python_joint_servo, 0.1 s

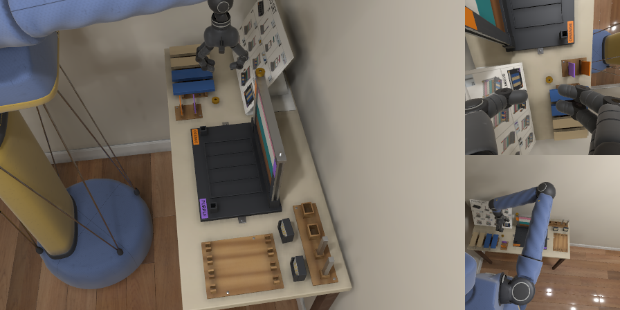R joints 106 16 -124 110 -58 5 16, 668 -4 1056, 0 -1 -100, -97 26 0, 49, tips 0 -36 159, 15 35 160, -15 35 160. Torso joints 906. Base. Camera 455 -1074 2066, 13 57 -81, 97 -22 0
arm.servo_j([1.850, 0.277, -2.166, 1.924, -1.009, 0.079, 0.277])
arm.gripper.move(0.049)
arm.move_thumb(0.000, -0.036, 0.159)
arm.move_index(0.015, 0.035, 0.160)
arm.move_middle(-0.015, 0.035, 0.160)
torso.move(0.906)
base.move(0.000, 0.000, 0.000)

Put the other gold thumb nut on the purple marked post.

arm.servo_j([1.828, 0.223, -2.225, 1.915, -0.942, 0.036, -0.038])
torso.move(0.905)
